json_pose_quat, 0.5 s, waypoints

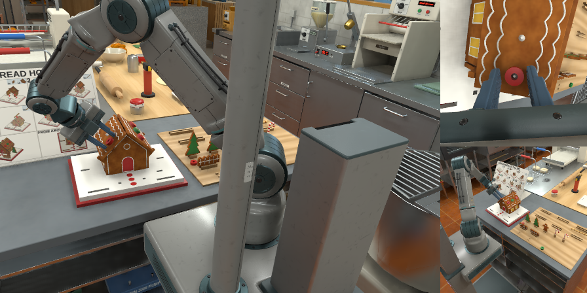R 489 219 140, 23 -64 -73, 23 -70 68, 32. Base. Camera -429 406 603, 75 -47 -46, -50 -87 8
{"arm": {"position": [0.489, 0.219, 0.140], "rotation": [0.360, 0.918, 0.150, 0.068], "gripper": 0.032}, "base": [0.000, 0.000, 0.000]}

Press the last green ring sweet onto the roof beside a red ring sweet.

{"arm": {"position": [0.482, 0.217, 0.174], "rotation": [0.358, 0.919, 0.150, 0.067]}}
